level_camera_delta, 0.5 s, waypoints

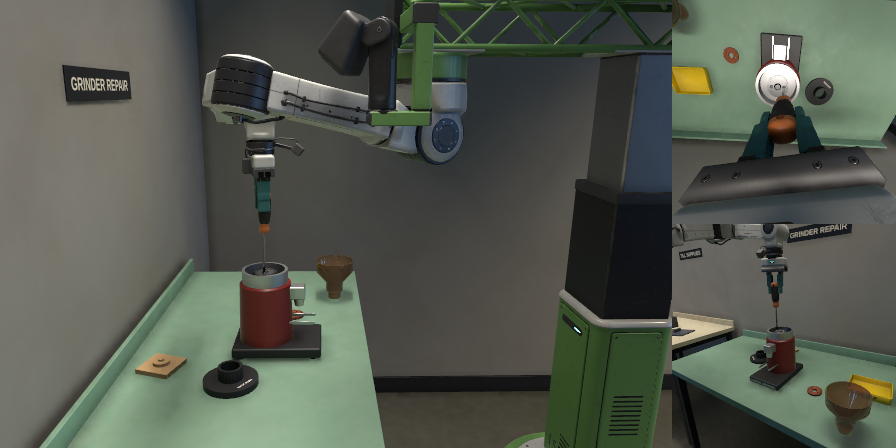R -175 263 1253, 0 100 0, 27 0 -96, 31. Base. Camera 640, 0 24 97, 100 0 0

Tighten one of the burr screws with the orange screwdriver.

R500504500500624500490
